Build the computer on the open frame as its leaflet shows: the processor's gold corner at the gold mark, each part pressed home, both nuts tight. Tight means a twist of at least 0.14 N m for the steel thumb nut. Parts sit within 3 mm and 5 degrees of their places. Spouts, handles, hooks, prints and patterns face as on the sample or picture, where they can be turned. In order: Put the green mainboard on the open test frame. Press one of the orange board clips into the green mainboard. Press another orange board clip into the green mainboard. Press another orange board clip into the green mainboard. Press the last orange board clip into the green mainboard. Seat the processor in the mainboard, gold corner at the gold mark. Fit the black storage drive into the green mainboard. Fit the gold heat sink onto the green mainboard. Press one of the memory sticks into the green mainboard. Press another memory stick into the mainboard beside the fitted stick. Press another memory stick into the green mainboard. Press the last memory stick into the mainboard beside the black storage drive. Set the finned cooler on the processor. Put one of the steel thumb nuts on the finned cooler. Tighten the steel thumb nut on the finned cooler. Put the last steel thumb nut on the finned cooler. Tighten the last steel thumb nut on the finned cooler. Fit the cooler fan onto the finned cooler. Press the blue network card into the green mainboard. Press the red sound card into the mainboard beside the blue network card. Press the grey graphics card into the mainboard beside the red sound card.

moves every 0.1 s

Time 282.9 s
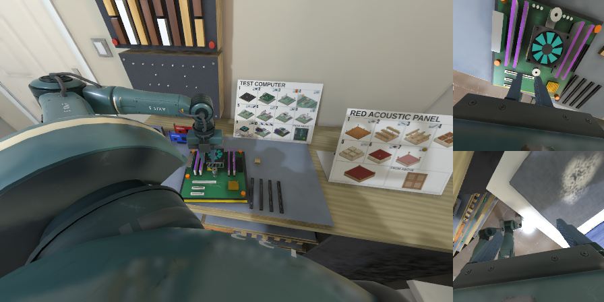C545 R624587217500600500569500428110e606538144 L482608345499600501600501502025e412540331 E546544

B479527501
B476530501
B474533500
B473535500
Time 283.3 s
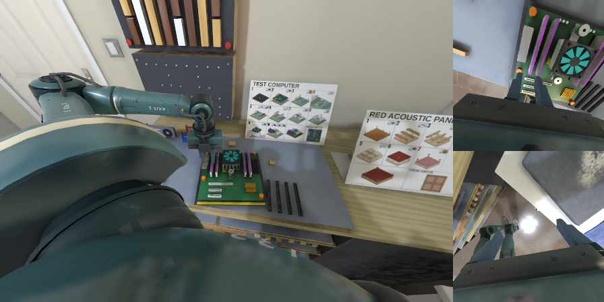C545 R624587217500600500569500428110e607538144 L482608345499600501600501502025e413540330 E546544

B473535500
B473535500
L501500500 B473535500
B475532500
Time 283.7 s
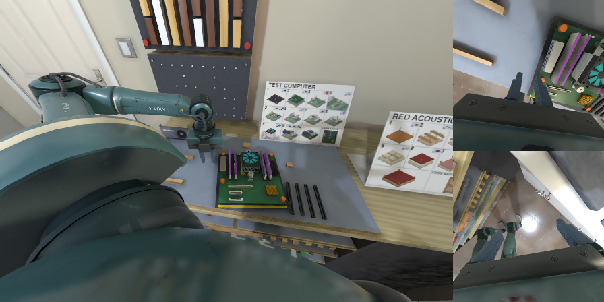C545 R624587217500600500569499428110e607538144 L482608345500600500600500502025e413540330 E546544

B477529500
B480526500
B484521501
B488515501
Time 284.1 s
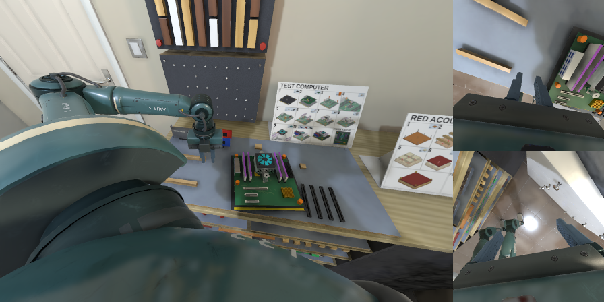C545 R624587217501600500569499428110e606538144 L482608345500600500600500502025e412540331 E546544

B492510500
hold
hold
hold
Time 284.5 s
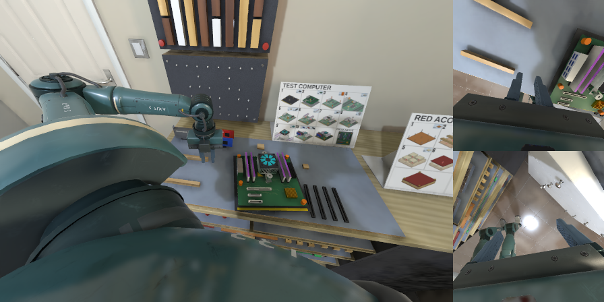C545 R624587217500600500569499428110e604538145 L482608345500600500600500502025e410540331 E546544

hold
hold
L501501504500497500505
L502501509500493500500
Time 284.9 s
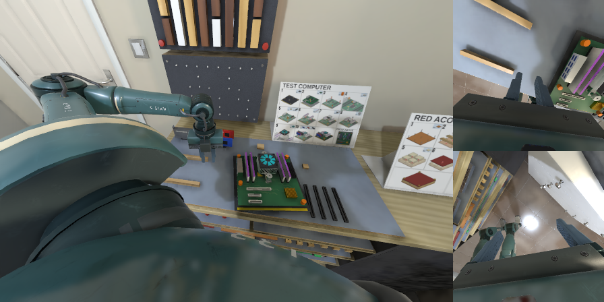C545 R624587217500600500569500428110e604538145 L482608347499600500600500505030e411540331 E546544

L503502516500487500500
L504503521500483500500
L505503523500482500500
L505503524500481500500
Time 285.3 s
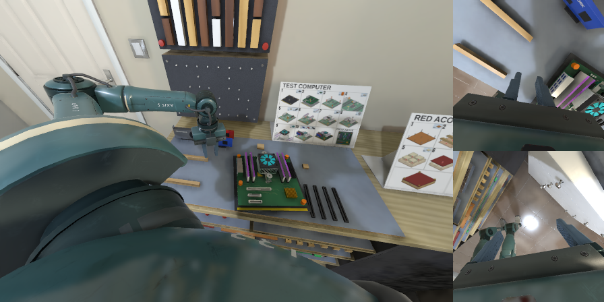C545 R624587217500600500569500428110e604538145 L484609356499600500596500529030e414541334 E546544

L505503523500481500500
L505503523501482500500
L505503523501482500500
L505503523500481500500
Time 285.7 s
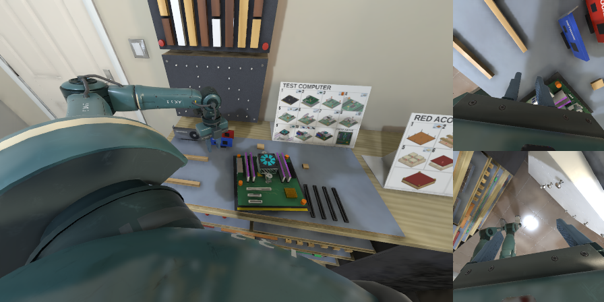C545 R624587217500600500569500428110e604538145 L486611366499600500584500555030e418543337 E546544

L505503523500481500500
L505502524500481500500
L505502524501481500500
L505503524501482500500
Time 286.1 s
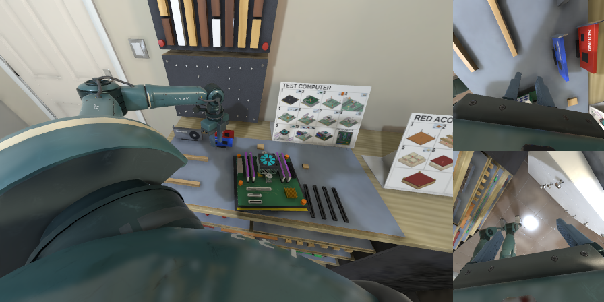C545 R624587217500600500569500428110e604538145 L488612376499600500565500576030e423545340 E546544

L505503524501482500500
L505503524500481500500
L505503523500481500500
L505503523501482500500
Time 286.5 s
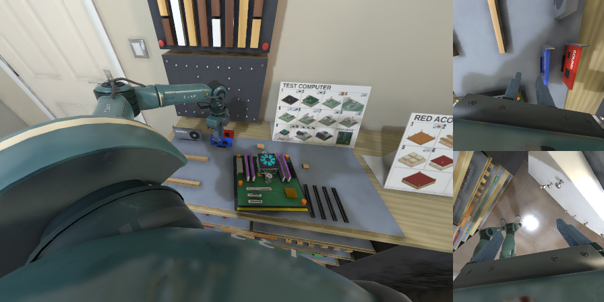C545 R624587217500600500569500428110e604538145 L490613386499600500541500591030e429547344 E546544

L505503524501482500500
L505502523500482500500
L504502517500486500500
L502502511501490500500e507497503
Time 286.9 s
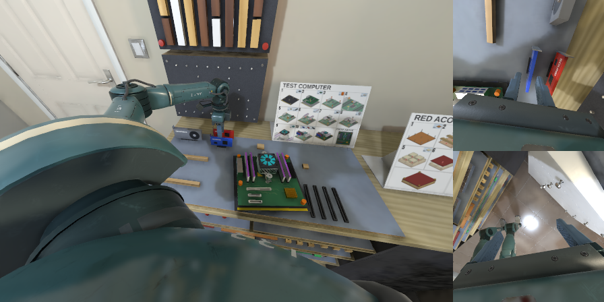C545 R624587217500600500569499428110e604538145 L492614395499600500519500598030e436549346 E546544

L501501506e504497502
hold
L500500500500500500500
hold
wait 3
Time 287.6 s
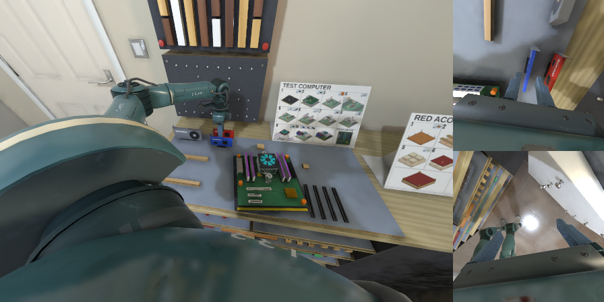C545 R624587217500600500569500428110e604538145 L492614396499600501516499599030e437549347 E546544

L500505500
L500511500
L500516501
L500519500
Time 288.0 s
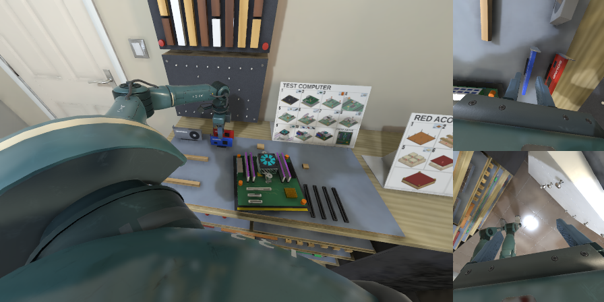C545 R624587217500600500569500428110e604538145 L492618396499600501516499599030e438550347 E546544

L501517500
L500512500
L500506500
hold
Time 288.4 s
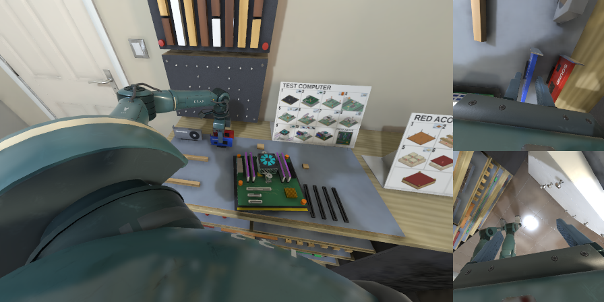C545 R624587217500600500569500428110e604538145 L492624396499600501516499599030e439552347 E546544

hold
L500500500500500500470
hold
hold
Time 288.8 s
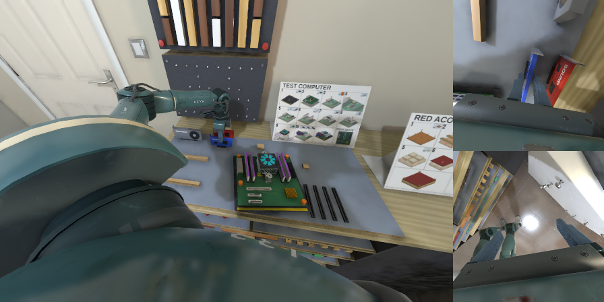C545 R624587217500600500569500428110e604538145 L492624396499600501516499599016e439552347 E546544

hold
hold
hold
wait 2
L500495500
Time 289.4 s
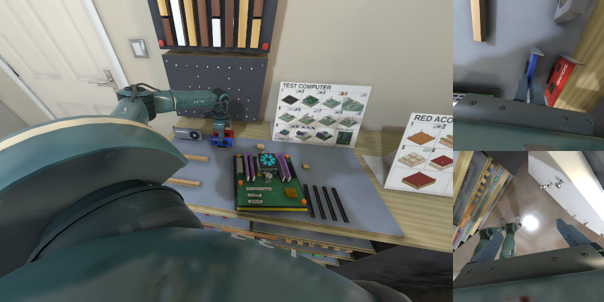C545 R624587217500600500569500428110e604538145 L492624396499600501516499599007e439552347 E546544

L500488499
L502479496
L504472490
L509474478500499500500
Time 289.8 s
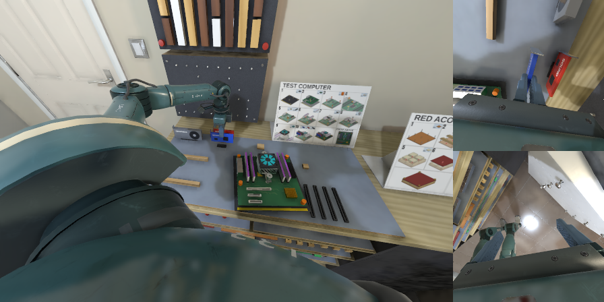C545 R624587217500600500569499428110e604538145 L493614392499600501516499599007e437549346 E546544

L513478467500498500500
L516483459499498500500
L517485456499498500500
L518488454499497500500
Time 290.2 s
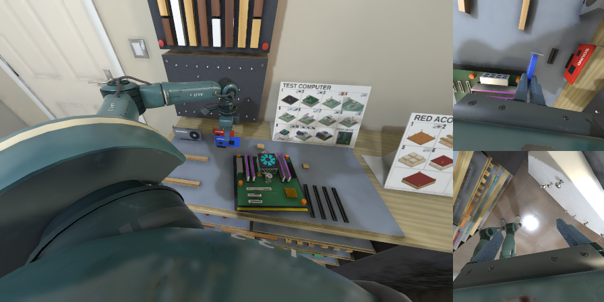C545 R624587217500600500569499428110e604538145 L501607375500600501513499599007e433547345 E546544

L519491453499497500500
L519494452500498500500
L519497452500498500500
L519499452499497500500e513501505
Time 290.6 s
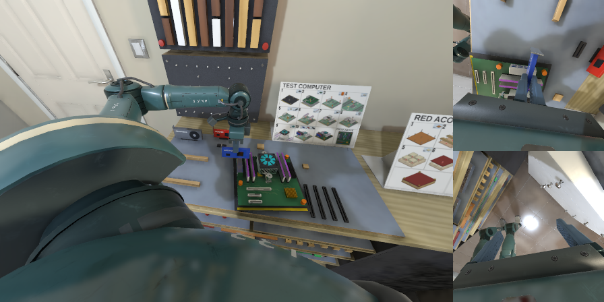C545 R624587217500600500569499428110e604538145 L509605354500600501509499600007e435548346 E546544

L519501453499497500500e516502506
L520503452500498500500e521505507
L519506452500498500500
L519509453499497500500
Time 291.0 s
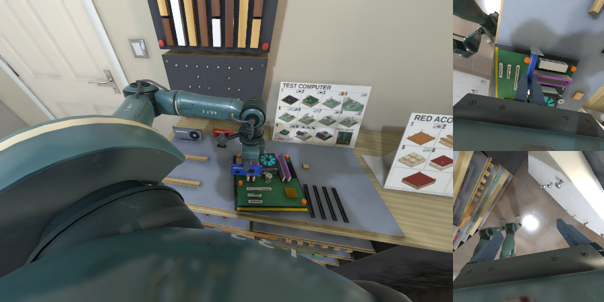C545 R624587217500600500569499428110e604538145 L517607333500600501505499600007e443550349 E546544

L518513456499497500500
L516514461500498500500
L513513468
L508510478499499500500
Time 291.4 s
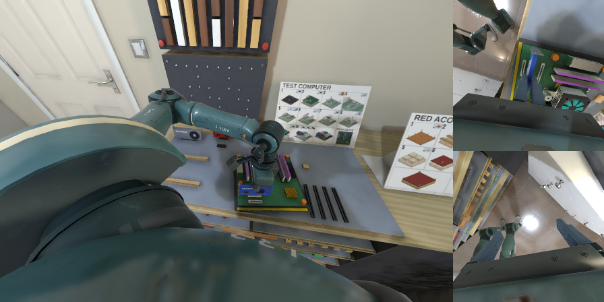C545 R624587217500600500569499428110e604538145 L524613318500600501503499600007e456555350 E546544

L505506487
L502503494
L501501498
hold
hold
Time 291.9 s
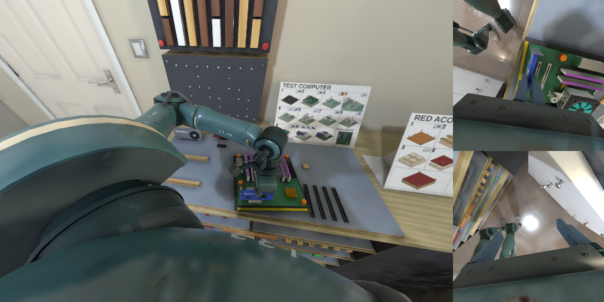C545 R624587217500600500569500428110e604538145 L525614315500600500502500600007e459557350 E546544

hold
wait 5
L500504501
L500509501
L500512500
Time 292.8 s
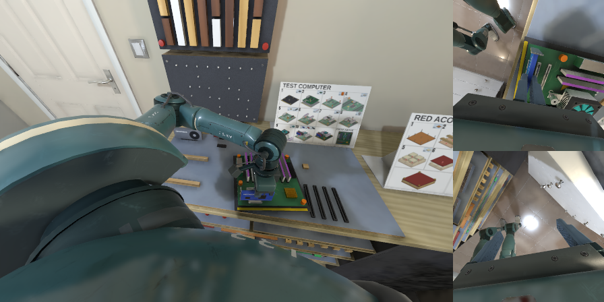C545 R624587217500600500569500428110e604538145 L525616316500600500502500600007e459558350 E546544

L500513500
L499512500501499500500
L498514500
L498514500
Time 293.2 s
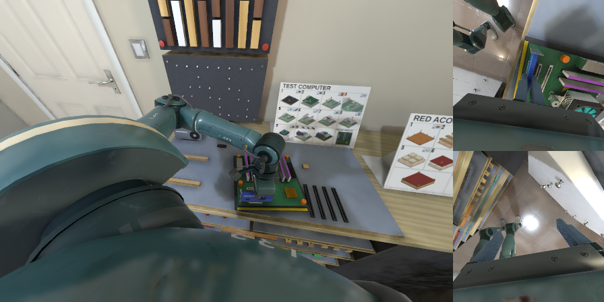C545 R624588217500600500569500428110e605538145 L525618316500600501501499600007e459559350 E546544

L498513500499500501500
hold
hold
hold
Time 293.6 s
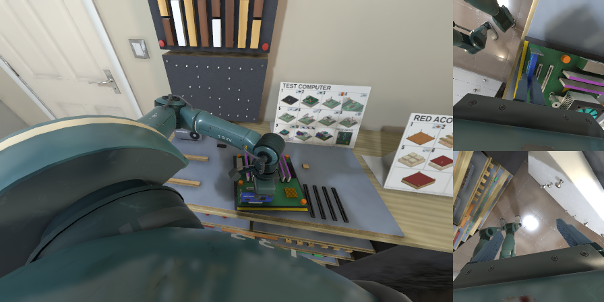C545 R624588217500600500569500428110e605538145 L525619316500600501501499600007e459559350 E546544

hold
L499505501
L500501501500500501510
L500500501500500500507
hold
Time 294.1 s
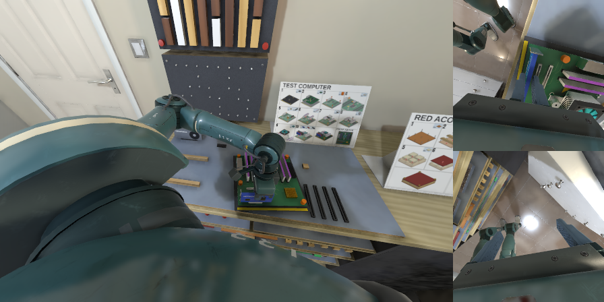C545 R624587217500600500569500428110e604538145 L525619316500600501501499600014e459559349 E546544

hold
hold
hold
hold
L500497500
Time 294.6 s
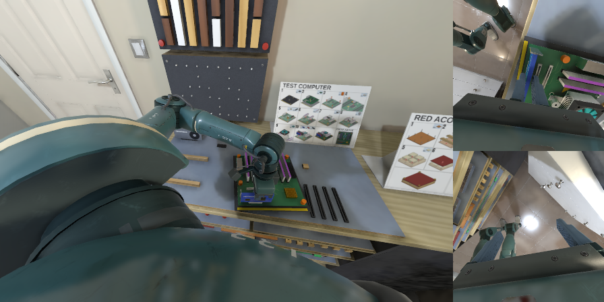C545 R624587217500600500569500428110e604538145 L525619316500600501501499600014e459559349 E546544

L500493500
L500489500e501492502
L500487500
L500490500
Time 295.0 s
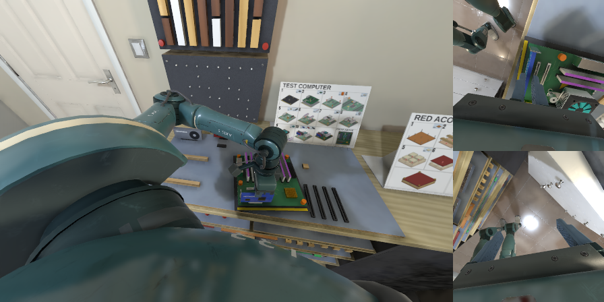C545 R624587217500600500569500428110e604538145 L525614316500600501501499600014e459557350 E546544

L501494499500499500500
hold
hold
hold
L500500500500500500486
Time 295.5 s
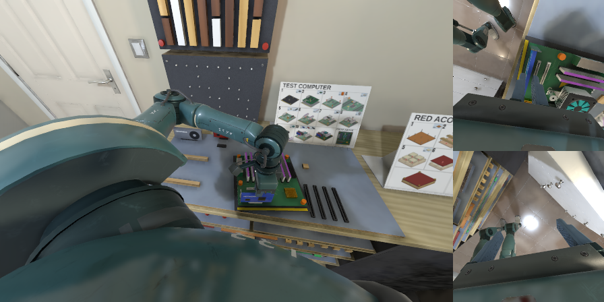C545 R624587217500600500569500428110e604538145 L525613315500600501500499600014e459556350 E546544

hold
hold
hold
L500502500
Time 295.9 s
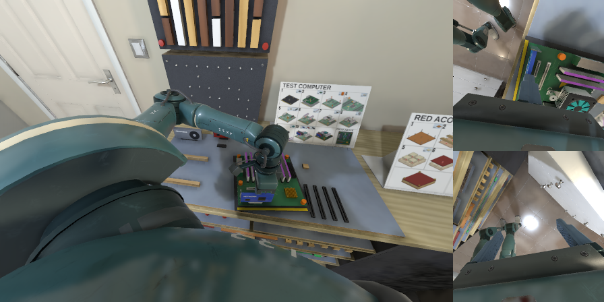C545 R624587217500600500569500428110e604538145 L525613315500600501500499600000e459556350 E546544

L500504500
L500507500
L499509500
L499509500
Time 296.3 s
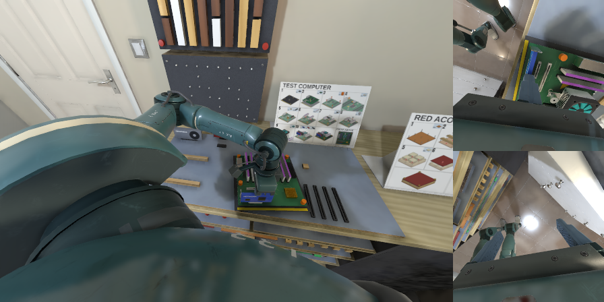C545 R624587217500600500569500428110e604538145 L525615315500600501500499600000e459557350 E546544

L499509499
L498511500499500501500
L498511500
hold
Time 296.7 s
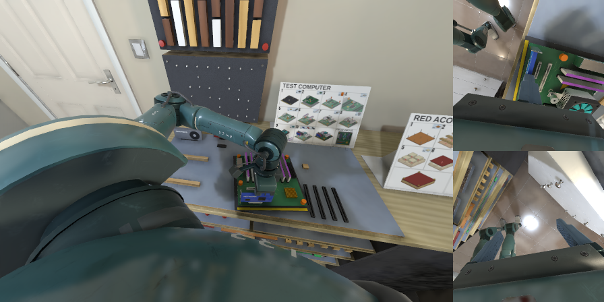C545 R624588217500600500569500428110e605538145 L525615316500600501501499600000e459557350 E546544

hold
L498513500
L498516499
L497518499
L497520499499500502500
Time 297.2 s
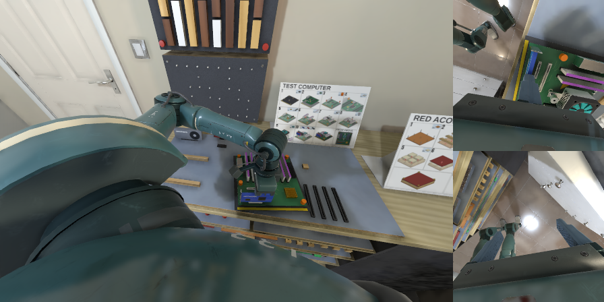C545 R624588217501600500569500428110e605538145 L525615316501600501501499600000e460558350 E546544

hold
hold
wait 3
L497517499
L498513500
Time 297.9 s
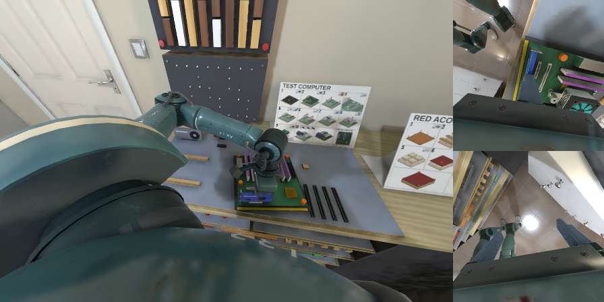C545 R624587217500600500569500428110e605538145 L525615316500600501501499600000e460558350 E546544

L498506500499500500500
L499499500
L499494500
L500492500
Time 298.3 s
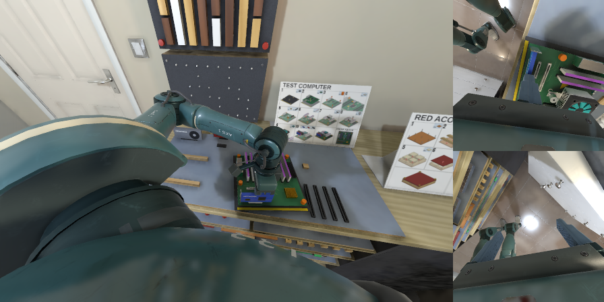C545 R624587217500600500569500428110e604538145 L525613315500600500501500600000e459557350 E546544

L501495500
hold
hold
hold
L499496502
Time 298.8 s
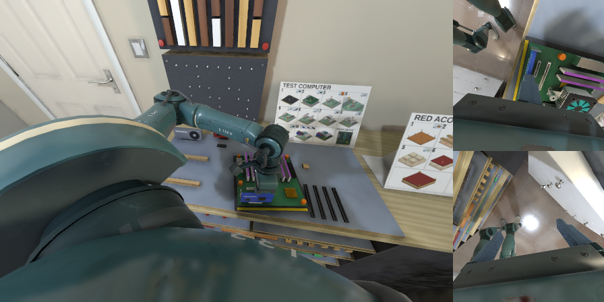C545 R624587217500600500569500428110e604538145 L525613315500600501501499600000e460556350 E546544

L498492505500500500530
L495494515500501500500
L492500525
L489503537500502500500
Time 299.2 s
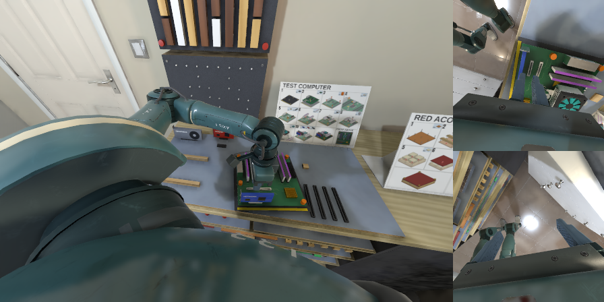C545 R624587217500600500569500428110e604538145 L523610322500600501501499600019e454554350 E546544

L486503545500502500500
L484503551500502500500
L484503551500502500500
L484503552500502500500
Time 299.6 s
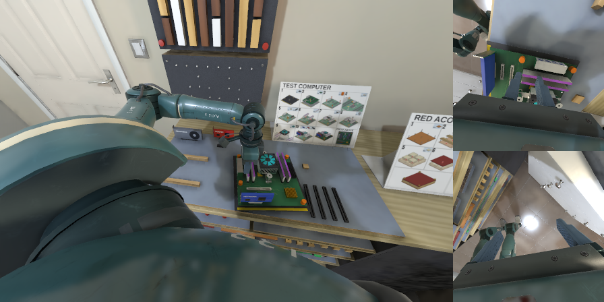C545 R624587217500600500569500428110e604538145 L517612342500600500505500600030e443551348 E546544

L484502552500503500500
L484502551501503500500e489494497
L484502552501502500500e495494499
L485502551501502500500e498496500
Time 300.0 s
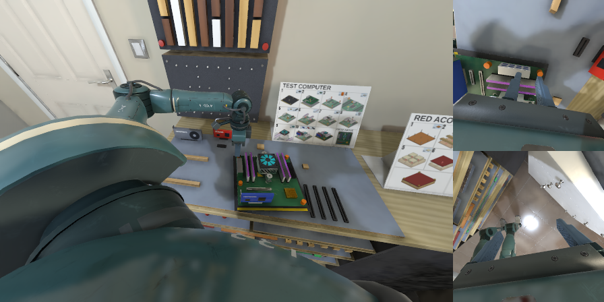C545 R624587217500600500569500428110e604538145 L509613365500600500508500600030e438549347 E546544

L484503552500502500500
L484502552500503500500
L484502551501503500500
L485502552501503500500
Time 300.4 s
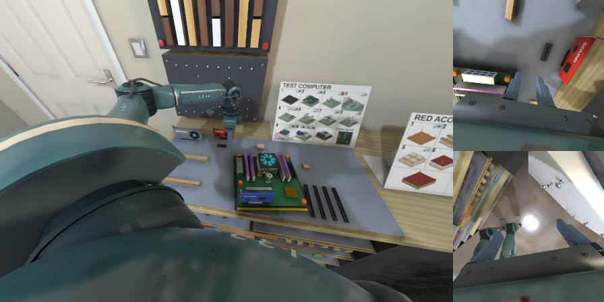C545 R624587217500600500569500428110e604538145 L502613387500600500512500599030e440549348 E546544

L485503550
L486502546501502500500
L489502540501502500500
L493501528
